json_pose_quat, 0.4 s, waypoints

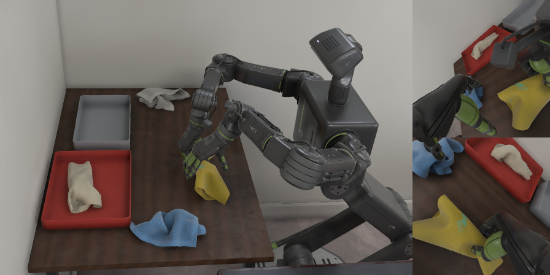R 443 -40 856, -45 3 -89, 89 11 -45, 19, tips 17 24 126, 21 60 127, 3 56 126, -12 52 123, -28 51 109. L 443 125 951, -10 -1 -100, -100 0 10, 96, tips 15 10 124, 21 -103 125, 4 -104 125, -13 -105 122, -27 -100 105. Base. Camera 640 1392 1935, -12 -82 -56, -99 11 6
{"right": {"position": [0.443, -0.040, 0.856], "rotation": [0.183, -0.653, -0.720, 0.144], "gripper": 0.019, "thumb": [0.017, 0.024, 0.126], "index": [0.021, 0.060, 0.127], "middle": [0.003, 0.056, 0.126], "ring": [-0.012, 0.052, 0.123], "little": [-0.028, 0.051, 0.109]}, "left": {"position": [0.443, 0.125, 0.951], "rotation": [0.037, 0.708, -0.705, -0.033], "gripper": 0.096, "thumb": [0.015, 0.010, 0.124], "index": [0.021, -0.103, 0.125], "middle": [0.004, -0.104, 0.125], "ring": [-0.013, -0.105, 0.122], "little": [-0.027, -0.100, 0.105]}, "base": [0.000, 0.000, 0.000]}

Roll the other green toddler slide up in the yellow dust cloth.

{"right": {"position": [0.446, -0.039, 0.853], "rotation": [0.248, -0.637, -0.701, 0.203], "gripper": 0.005, "thumb": [0.016, 0.041, 0.122], "index": [0.020, 0.052, 0.124], "middle": [0.004, 0.052, 0.124], "ring": [-0.012, 0.049, 0.121]}, "left": {"gripper": 0.095, "thumb": [0.015, 0.009, 0.124], "index": [0.021, -0.104, 0.125], "ring": [-0.013, -0.103, 0.122], "little": [-0.028, -0.102, 0.104]}, "base": [0.001, 0.000, 0.000]}
